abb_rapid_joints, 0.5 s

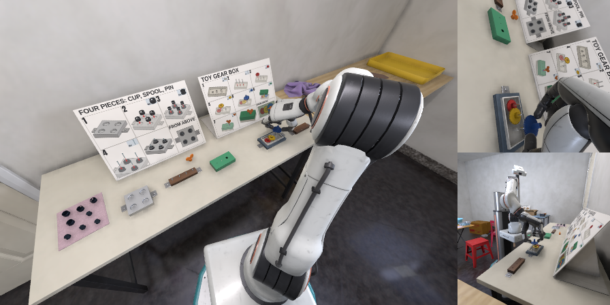R joints 41 15 104 31 67 -151, 581 -257 61, 32 -19 -93, 53 85 1, 19, tips 24 38 155, 24 94 157, 9 63 95, -15 59 84, -31 58 76. Torso joints 358. Base. Head -15 49. Camera 17 136 622, 64 -17 -75, -25 -97 0
MoveAbsJ [40.7,15.3,104.1,31.4,67.4,-151.3], vmax, fine, tool0;
g_MoveTo 19.0;
Set_thumb [24.1,38.1,155.2];
Set_index [24.2,94.1,156.7];
Set_middle [9.2,62.7,94.6];
Set_ring [-14.5,59.3,84.1];
Set_little [-30.6,57.5,76.5];
Set_torso [357.6];
Set_base [0.0,0.0,0.0];
Set_head [-14.5,48.7];

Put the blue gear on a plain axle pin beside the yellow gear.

MoveAbsJ [40.9,16.3,104.9,32.6,66.2,-152.7], vmax, fine, tool0;
g_MoveTo 15.1;
Set_thumb [23.9,41.4,154.3];
Set_index [24.5,92.0,155.7];
Set_middle [9.2,62.7,96.3];
Set_ring [-14.5,59.3,85.1];
Set_little [-29.8,57.0,77.1];
Set_base [-0.1,0.0,0.0];
